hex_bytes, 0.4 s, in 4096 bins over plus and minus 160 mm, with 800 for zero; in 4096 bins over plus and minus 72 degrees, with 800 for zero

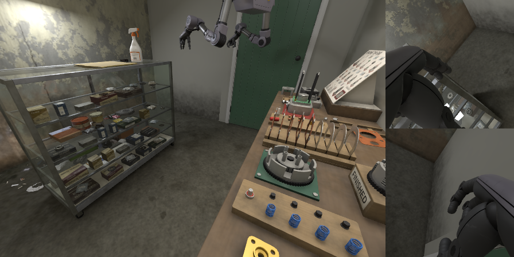R 433 23 2026, 0 100 0, -62 0 79, 23, tips 15 20 109, 23 72 110, 5 43 74, -11 40 66, -27 38 59. L -63 22 1638, 0 100 0, 62 0 -79, 96, tips 15 12 123, 26 -105 124, 5 -107 125, -11 -40 66, -27 -38 60. Base. Camera 1143, 0 46 89, 100 -1 0

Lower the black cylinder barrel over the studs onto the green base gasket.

800800800800800800C3780080080080080080080080080080080080080080080080080080080080080000080080080080080080080080080080080080080080080080C7F292B
